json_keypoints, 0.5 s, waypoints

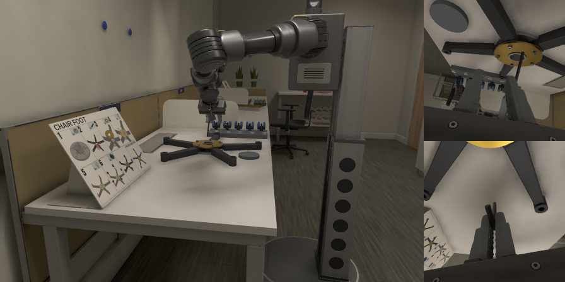R 493 -29 183, 0 43 -90, -93 -33 -16, 5. L 437 71 202, 0 -71 -71, 100 1 -1, 30. Base. Camera 142 1365 429, 23 -94 -24, -97 -24 0
{"right": {"points": [493.0, -80.7, 291.8, 504.9, -25.2, 185.3, 481.4, -33.6, 181.3]}, "left": {"points": [437.0, 155.4, 287.2, 462.2, 70.8, 202.2, 412.6, 70.3, 202.5]}, "base": [0.0, 0.0, 0.000]}

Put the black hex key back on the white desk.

{"right": {"points": [456.1, -77.7, 296.2, 460.1, 6.5, 210.1, 453.8, -8.1, 197.9]}, "left": {"points": [437.0, 155.5, 287.2, 462.1, 70.9, 202.2, 412.5, 70.5, 202.4]}}
